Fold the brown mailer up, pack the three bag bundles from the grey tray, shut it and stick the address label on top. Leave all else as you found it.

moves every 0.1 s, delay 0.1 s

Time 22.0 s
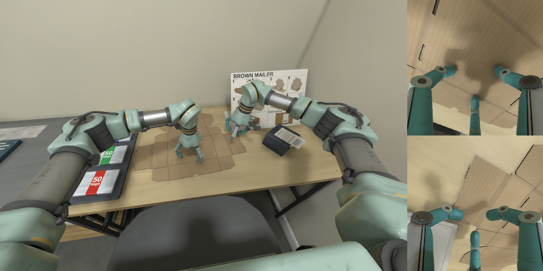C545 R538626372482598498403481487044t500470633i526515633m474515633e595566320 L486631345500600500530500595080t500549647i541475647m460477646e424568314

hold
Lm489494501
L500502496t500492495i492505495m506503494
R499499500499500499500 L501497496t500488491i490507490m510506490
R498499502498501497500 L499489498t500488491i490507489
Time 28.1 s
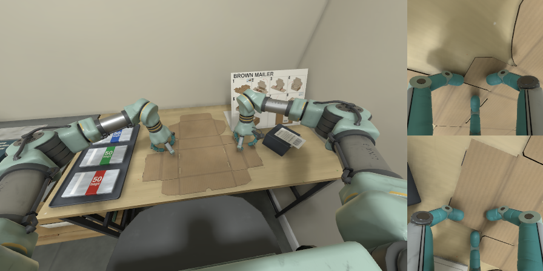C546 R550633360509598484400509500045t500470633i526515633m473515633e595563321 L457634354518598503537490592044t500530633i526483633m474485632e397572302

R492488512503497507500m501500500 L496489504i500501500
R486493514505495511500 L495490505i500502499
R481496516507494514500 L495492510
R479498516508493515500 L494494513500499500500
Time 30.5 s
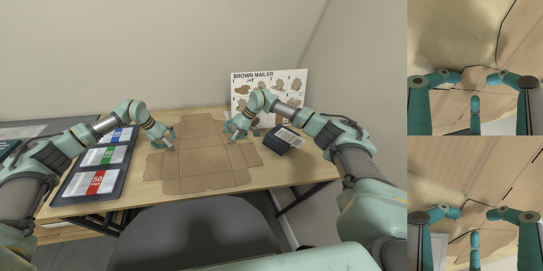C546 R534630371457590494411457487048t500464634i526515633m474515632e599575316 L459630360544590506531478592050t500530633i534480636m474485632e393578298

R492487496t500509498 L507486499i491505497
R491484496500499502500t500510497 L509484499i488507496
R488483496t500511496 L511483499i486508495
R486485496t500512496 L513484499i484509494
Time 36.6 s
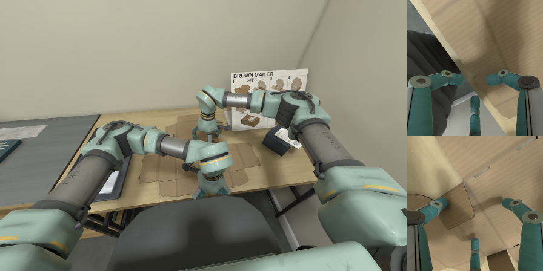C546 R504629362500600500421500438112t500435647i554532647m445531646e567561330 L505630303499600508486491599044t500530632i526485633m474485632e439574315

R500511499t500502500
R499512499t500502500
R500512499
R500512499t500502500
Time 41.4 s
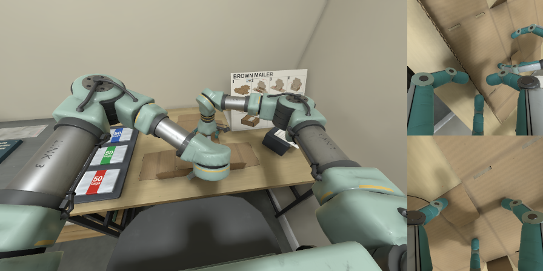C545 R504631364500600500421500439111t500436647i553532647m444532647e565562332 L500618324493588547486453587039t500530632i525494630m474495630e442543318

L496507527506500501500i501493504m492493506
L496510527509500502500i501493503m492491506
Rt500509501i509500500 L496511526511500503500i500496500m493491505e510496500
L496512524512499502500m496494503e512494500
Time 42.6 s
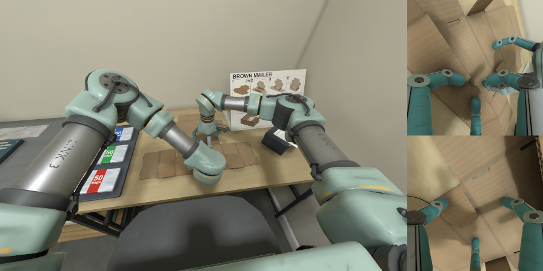C545 R504631365500600501421501438110t500437647i556531646m446532646e564563333 L498625339491574566489433573044t500530632i527488629m472486629e449542319

Rm501499500
Li500494507m500494510
L493511512500498501500t500505504i509488515m490487517
Rt500507501i507502500 L492507509496498501500t500513513i518481521m482482522
Rm500498501 L491502506490499500500t500520513i521479519m480481519
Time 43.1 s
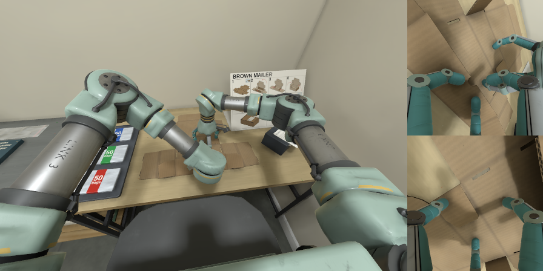C545 R504631366500600500421501438110t500438646i556531646m446532646e564563333 L498625339492575566488434574045t500533635i527488633m474485633e448541319

Rt500506501 L489499503485500499500t500516509i522478514m478482514
L488499500481501498500i528477508m472480508
L489496495480503496500t500504501i531479504m471481504
Ri506502500 L490493492481505494500i528482499m476484499
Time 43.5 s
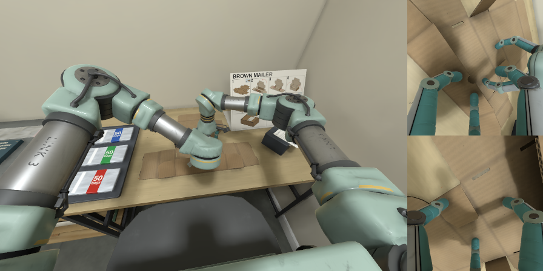C545 R504631365500600500421500438110t500438647i557532647m446532647e565562332 L496621336494586551488449585079t500550647i535473649m459473650e437539318

Rt500505501i505502500m499498501 L490488490482507492500i520488496m495500497
Rt500504501m498497501 L491484487483509490500i509496496m506508497
Ri503501500 L491484487483509489500i502502498m509509498
Rt500503500m497497500 L491484487484510488500i497506500m507507499
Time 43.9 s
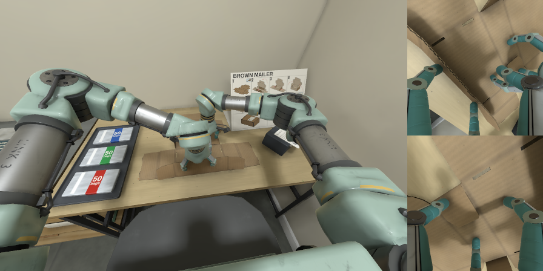C545 R504631364500600501421501439110t500438647i558532647m447533647e566562332 L494617331505595530492470595106t500552647i558458646m450469647e422540314

Ri502502500m496497500 L490486487486510488500i494508500m505505499
Rm496497500 L488488486490510487500i492509500m502502500
Rt500503501i501502500m496497500 L486492483496510485500i492510500
L484496482500510483500i493510500
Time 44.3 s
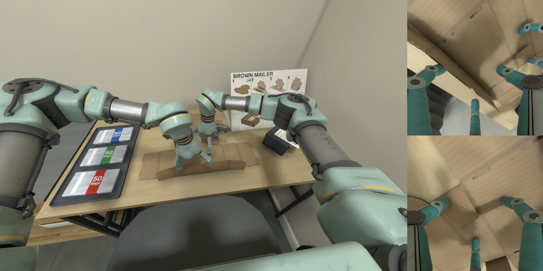C545 R504631364500600500421500438111t500438646i557532647m447532647e566562331 L491613326522597514500486599094t500552647i552466646m455474646e407544310

Rt500502501i501502500m496497500 L482498481504510482500i495509500e446523472
Ri500502500m496497500 L482500481505510481500i496507500
Rm496498500 L482499480507510481500
L483501480507510481500i499500501
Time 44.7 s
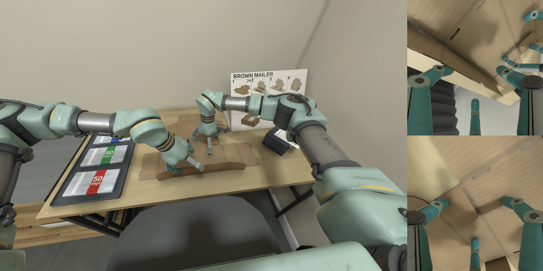C545 R504632364500600501422501438111t500437647i557531646m446531647e566563332 L485613318547587514509479597087t500552647i545477646m455474647e389554299

Ri499503501m496498500 L482500480507509481500i500497501
Rt500502501 L483500480506509481500
Rm495499500 L483500480506510481500
Ri498503501 L483500480506510481500
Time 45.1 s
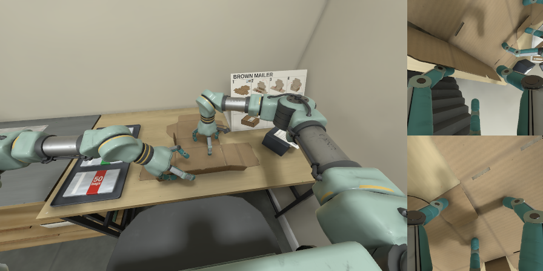C545 R504632364500600501422501438111t500437647i557531646m446531647e566563332 L480612312565575515514470594088t500552647i545474647m455474647e373564283

L483500481507510481500
L486500485506507484500
Ri497503501m495500500
hold
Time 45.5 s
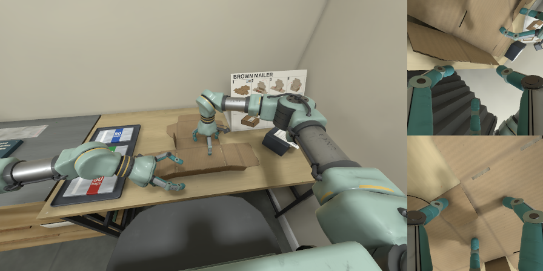C545 R504632364501600501422501438111t500437647i557531646m445531647e566563332 L475612306580558512516459590088t500552647i545474647m455474647e365569268

hold
Ri497504500m495501500
Rt500501500
Ri496504500
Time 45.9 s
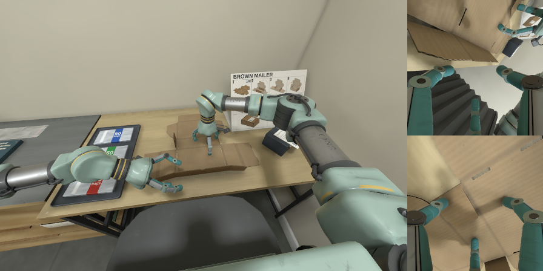C545 R504632364501600501422501438111t500437647i557531646m445531647e566563332 L475612306581557512516459590088t500552647i545474647m455474647e365569268

Ri496504501
Ri495504501m496501500 L501500500
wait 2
L501508500
Rt500500501i494503502m496502500 L501516499
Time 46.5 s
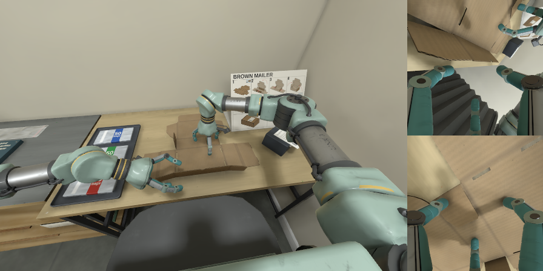C545 R504632364500600501422501438111t500437646i556532646m445531647e566563332 L475613306581557512516459590088t500552647i545474647m455474647e365569268

L501523499e503510502
L499523500e502508501
L491515504
Ri493503501 L482505510
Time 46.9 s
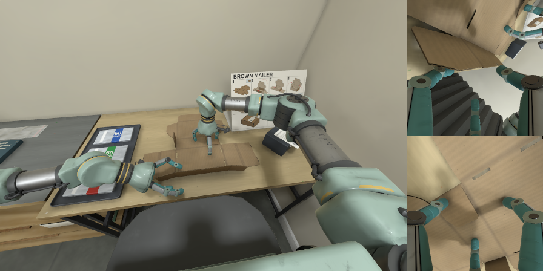C545 R504631364501600500422501438111t500437647i556532647m444531647e566562332 L475619306581557512516459590088t500552647i545474647m455474647e365572268

Rm497502500 L476497516
Rt500499500 L477493522
L482492528
Ri492503501 L489491531
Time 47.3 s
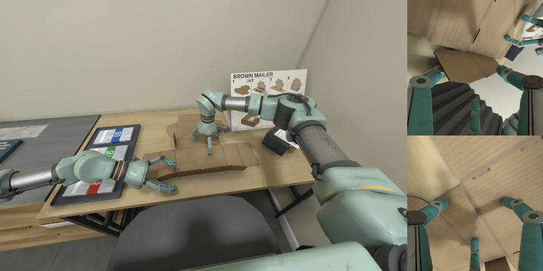C545 R504631364501600500422501438112t500437647i556532647m444531647e566562332 L467619311581557512516459590088t500552647i545474647m455474647e363570265

L497492533
L505492534
Rt500499501m498503500 L513492533i501501500
L520493530
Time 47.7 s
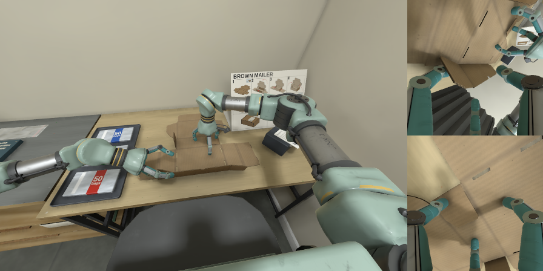C545 R504631364500600500422500438112t500437647i556532647m444531647e566562332 L466616323581557512516459590088t500552647i544472647m455474647e367570272

Ri491503501 L526494524i502503499
L531496518
Rt500498500 L534498509e520497528
Rm499503500 L535500502i499503500
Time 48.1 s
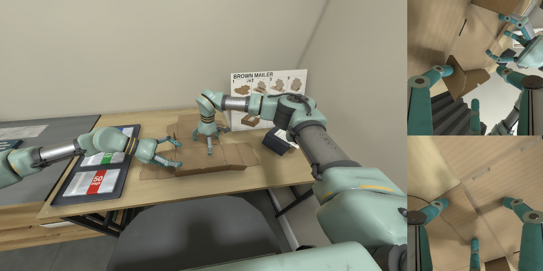C545 R504631364501600501422501438111t500437647i556532647m444531647e566562332 L476615331581557512516459590089t500552647i547474646m455474647e374570282

L533502495
L530503490
Ri491502500 L523503487i498501501
L517503486i497500501
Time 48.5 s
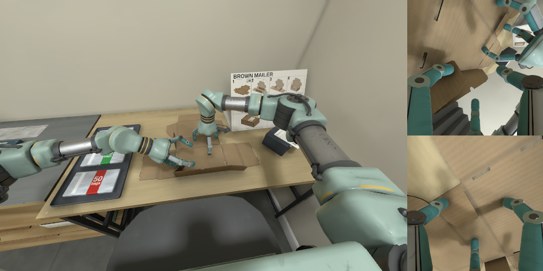C545 R504631364501600500422501438111t500437647i555532647m444531647e566562332 L487616328581557512516459590089t500552647i547476646m455474647e378569288

L511503488
Rt500498500i492501501 L508502491i498499500
Rm500504500 Li498498500
hold
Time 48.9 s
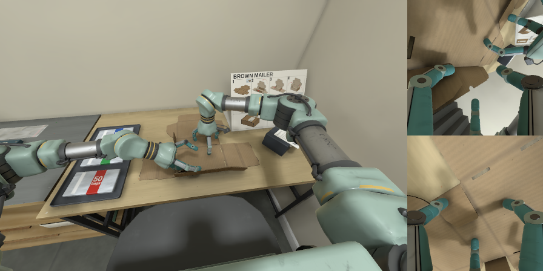C545 R504631364500600501422501438111t500437647i554533646m444531646e566562332 L490617325581557512516459590088t500552647i545475647m455474647e379569289

Ri492500502
Li499498500
hold
Ri493500502 L501498500t500496500i496501500m504502500
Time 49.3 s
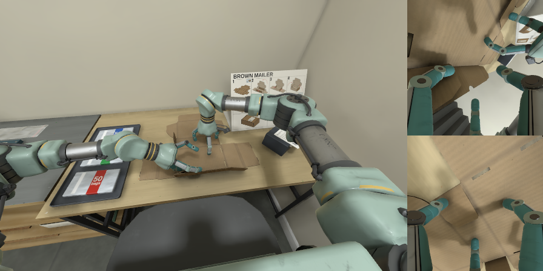C545 R504631364501600500422501438111t500437647i554533646m445532646e566562332 L490617325581557512516459590088t500552647i544474647m455474647e379569289

Ri493499502 L500490501t500488496i490506494m510506495
Rt500497500 L500480504t500488495m510506495
L499469507499499501500t500489492i490506491m510506491
L498464509498498502500t500489490i490506490m511506489
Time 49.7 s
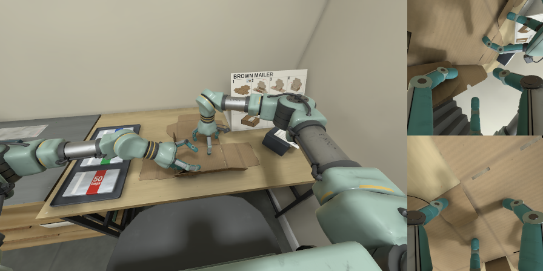C545 R504631364501600500421500438111t500436647i555533647m445532646e566562332 L489611326581557512516459590063t500540642i534481641m466481641e379567289

Ri493499501 L498471509495493506500t500490494i496502499m504502499
Rm500504501 L497485509492488510500t500492499i490506498m510505498
L498500508489484514500t500488497i484509493m516509494e513470515
R502511499t500498500i493498501 L497508508488481516500t500504501i499500495m501500495e517470517
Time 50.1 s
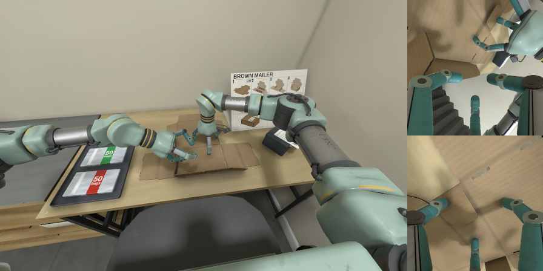C545 R504631364500600500421500438111t500436646i555532647m445532647e566562332 L488604329575564515510466593043t500529636i526485637m474485637e381557292

R502502498 L497512508487479517500t500505497i504498497m496498497
R502491497i494498501 L497515508486477518500t500505498i506496500m494497499
R501474496500500500500 L497515507486477519500i504498500m497498500
R502457494500501501500t500500501i499499500m501500499 L497514506486477519500
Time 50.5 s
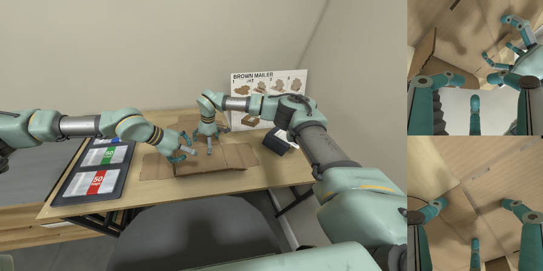C545 R505631362500600500422500438111t500434646i550531647m444535647e567561331 L486610331556581520491482598043t500531633i525486632m475486632e390548298

R506451486499503505500t500502500i504500499m501497499 L497514505486478519500
R512456477496505510500i505501499 L498514506486478519500
R520468466492509517500i505501499 L498515507485478519500
R527478457489512523500m499499500 L498516508486478518500
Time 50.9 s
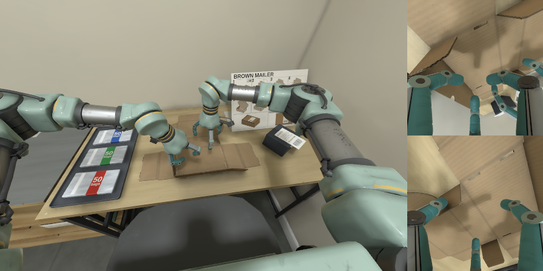C545 R507615357493600498419493441110t500436647i553531647m446533646e578555328 L485616333531594516468494594044t500530633i526485632m474485632e403542306

R531485450488515527500 L498516507487479517500
R532487447488515529500 L498517506489481516500
R532487445487516529500 L498522505490484513500
R531487445487515529500 L497529504492487511500
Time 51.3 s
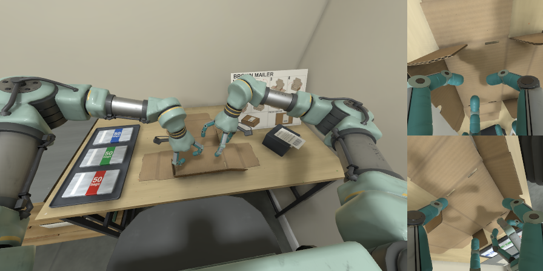C546 R517609338457589488419456461111t500436646i555532646m445532646e605567314 L483623336506600505444499583044t500530633i527485632m474485632e416542312

R530488445487515529500 L497534502
R529489447487515529500 L498533500498497503500
R525496452488513526500 L499529499e508520504
R519505460490511521500 L500523498500500500500e507515503
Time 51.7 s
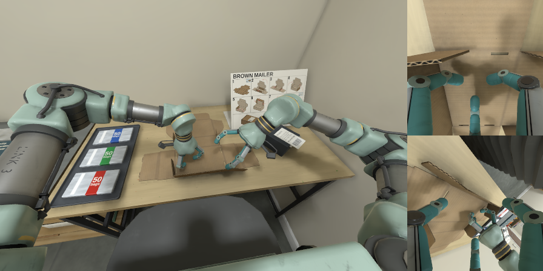C546 R525605322430571487432429481111t500436646i555532646m445532646e627574289 L482633337500600500438500579044t500530633i527485632m474485632e420549314

R509519473494507513500 L500515499
R502530484496504507500 L498511499
R496539493 Li499500502m498500502
R495541498 Li498500501m500501501
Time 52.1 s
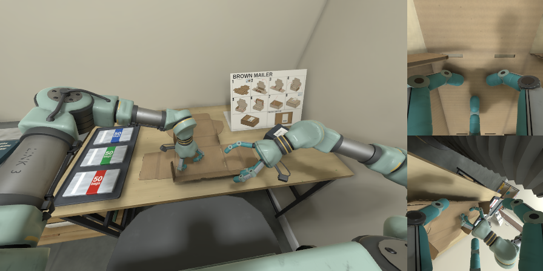C545 R528613313419558489443418492109t500439647i555532646m445532646e633576280 L482636338500600501438499579044t500530631i527485630m475485631e421549316

R503528505t500497500 Lt500497500i494503500m504503500
R512512513t500496500 Lm505504500
R518498522 Lm503503500
R516494528501500500500t500493500 Li499501501
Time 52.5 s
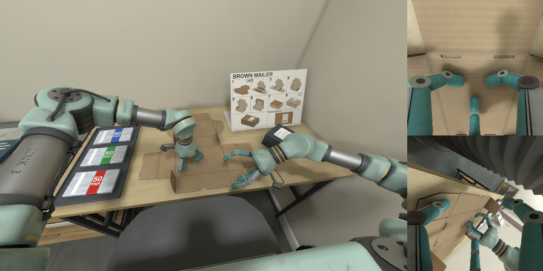C545 R531620316419557488443418492109t500440647i555532646m445532646e633579279 L482636338500600501438499579037t500528630i522487629m479487629e421549315

R510492532t500493499 Lt500500502i501500502m498500502
R502492533t500494499
R493491533 Lt500501503i502499503m497499503
R485491531t500499500
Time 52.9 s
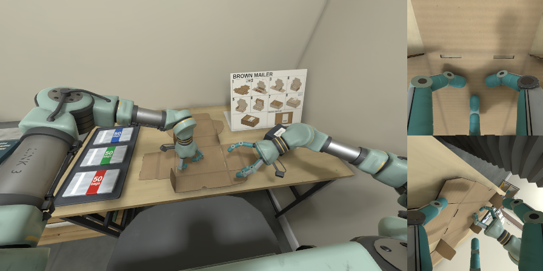C545 R534618326419557488443418492113t500434646i555532646m445532646e629580284 L482636338500600501438499579036t500528630i522487629m479487629e421549315

R478492527t500503500 Li503499503m496499503
R472493522 Lt500502503
R468494514
R465496507
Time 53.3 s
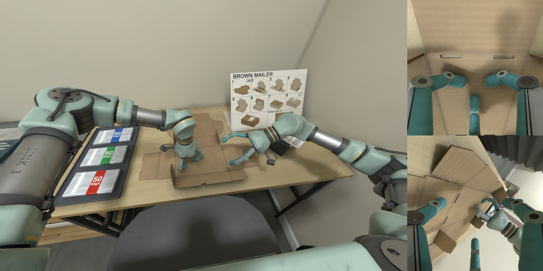C545 R526615335419557488443418492112t500435646i555532646m445532646e622583293 L482636338500600501438499579036t500528630i522487629m479487629e421549315

R465498499
R466499492 Li503498503
R470501485
R475502481
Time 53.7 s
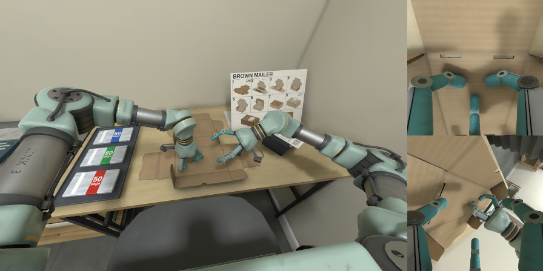C545 R515615335419557489443418492112t500436646i555532646m445532646e617586298 L482636338500600501438499579036t500528630i522487629m479487629e422549315

R481503480
R487502482
R492502486
R495501490
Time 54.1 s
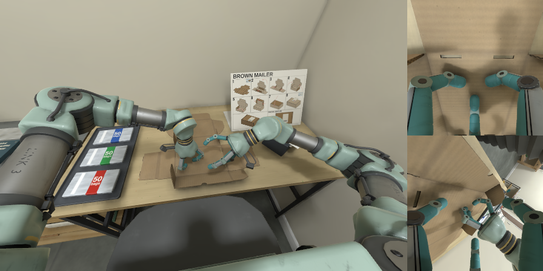C545 R509616329419557489443418492112t500436646i555532646m445532646e616588298 L482636338500600501438499579036t500528630i522487629m479487629e422549315

R498501494
hold
hold
hold
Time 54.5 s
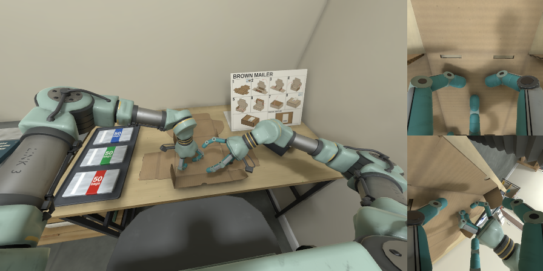C545 R508617327419557489443418492112t500436646i555532646m445532646e616588298 L482636338500600501438499579036t500528630i522487629m479487629e422549315

hold
hold
R499499500
R498499501
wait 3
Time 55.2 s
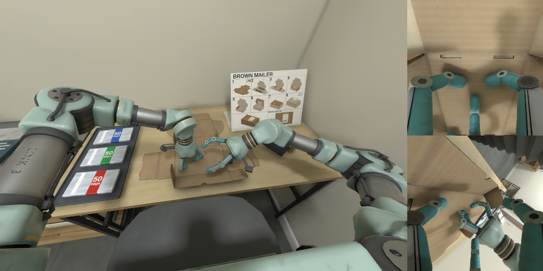C545 R508617327419557489443418492112t500436646i555532646m445532646e616588298 L482636338500600501438499579036t500528630i522487629m479487629e422549315

R502492498t500504500i496498500m504498500
R506483495t500512500i490494500m510494500
R511473492500501500500t500507501i491495501m509495501
R514469487t500500501i498499500m502499500
R514475473500501500500t500498500i498499500m503498500
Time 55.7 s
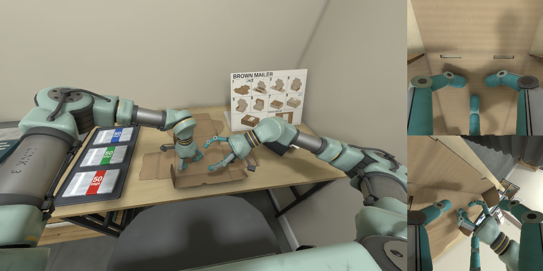C545 R510611325419557489443418492094t500444647i547527647m453527647e619584297 L482636338500600501438499579036t500528630i522487629m479487629e422549315

R514486459t500500499e524484477
R514497448t500504500
R513505449t500505500
R509515461t500509500i489494499m511494499
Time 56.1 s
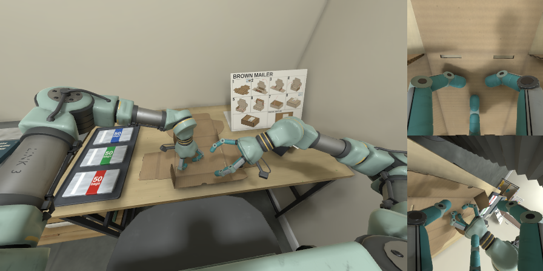C545 R516607310419558490443418492091t500445647i546527647m455526647e628579287 L482636338500600501438499579036t500528630i522487629m479487629e421549315

R504524477t500502500i499499500m500501500
R501531492t500505500i493496500m506497500
R499532501t500498500i505503500m495503500
R498524511i504502500
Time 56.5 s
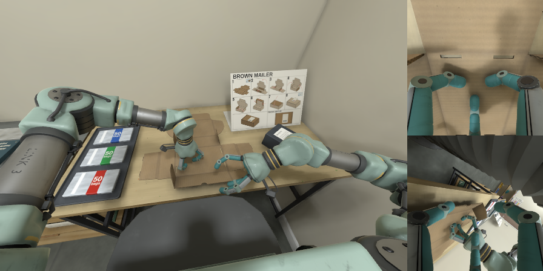C545 R517615304419557490443418492080t500450647i541524646m459524647e629582283 L482636338500600501438499579036t500528630i522487629m479487629e421549315

R497512518
R497499518
R497491514
R497487512
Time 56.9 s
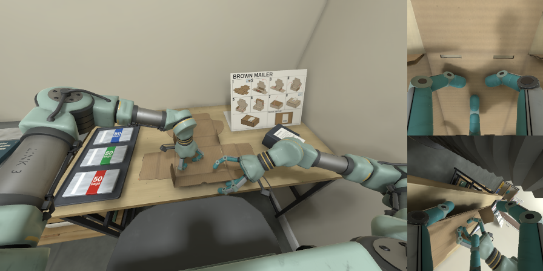C545 R517619310419557489443418493088t500448646i545526646m455526646e627584285 L482636338500600501438499579036t500528630i522487629m479487629e421549315

R497486512
R497486514
R497487515
R496488516
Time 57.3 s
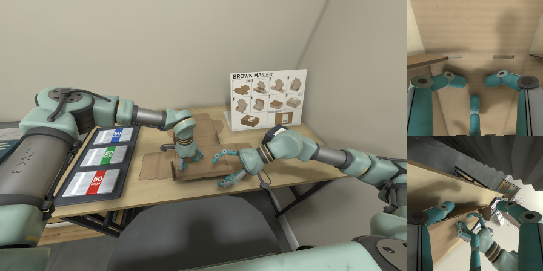C545 R516614314419558490443418493088t500448646i545526646m455526646e626583288 L482636338500600501438499579036t500528630i522487629m479487629e421549315

R497490516 L499509497
R497492515
R497494513
R497495510
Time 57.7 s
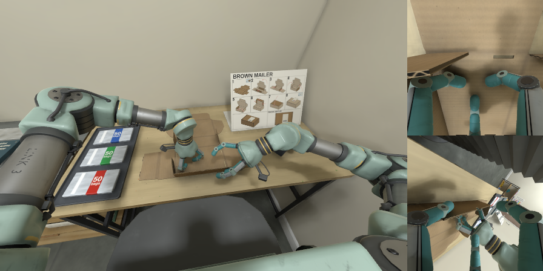C545 R515612319419557490443418493088t500447646i545526646m455526646e624583291 L482636338500600501438499579036t500528630i522487629m479487629e422549315

R498496508
hold
R500499501
R506501493t500500501
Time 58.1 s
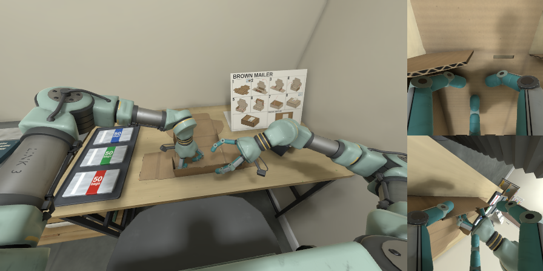C545 R515611321419557489443418493088t500447646i545526646m455526646e623583292 L482636338500600501438499579036t500528630i522487629m479487629e421549315

R512503487
R518505483
R521507485
R524511492
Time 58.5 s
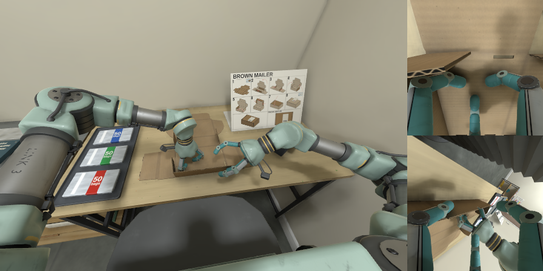C545 R520612317419557490443418493088t500447647i545526646m455526646e628581286 L482636338500600501438499579036t500528630i522487629m479487629e422549315

R526515498
R527517503t500500499
R525516504
R517511503
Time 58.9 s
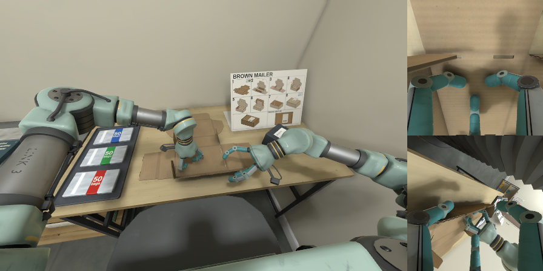C545 R529618316419557490443418492088t500447647i545526646m455526646e632579279 L482636338500600501438499579036t500528630i522487629m479487629e421549315

hold
R501501500
hold
hold
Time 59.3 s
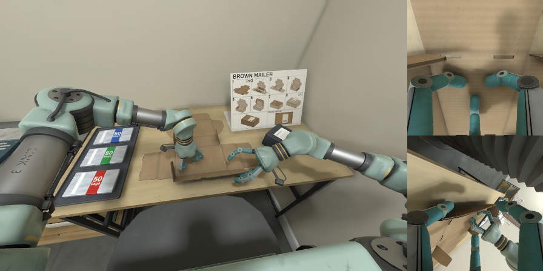C545 R532620317419557490443418492088t500447646i545526646m455526646e633578278 L482636338500600501438499579036t500528630i522487629m479487629e421549315

R501498493
R503496486
R504488480
R502479480500499500500
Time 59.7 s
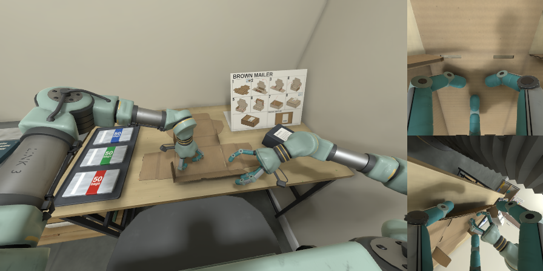C545 R533619313419557490443418492088t500447646i545526646m455526646e635576275 L482636338500600501438499579036t500528630i522487629m479487629e421549315

R498467486501499498500
R494462493501498496500
R491470501503496490500
R489484507505495484500
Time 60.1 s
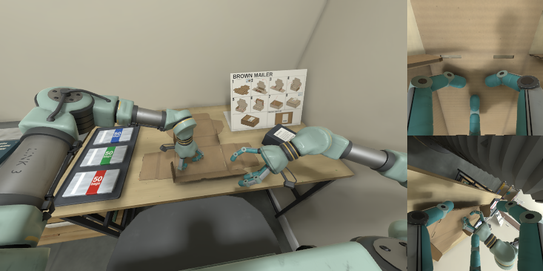C545 R532608310422561489440421490088t500447646i545526646m455526646e635572276 L482636338500600501438499579036t500528630i522487629m479487629e421549315

R487498512507493478500
R486505516508493475500
R486509517509492473500e461497559
R486510517510492472500e456490559
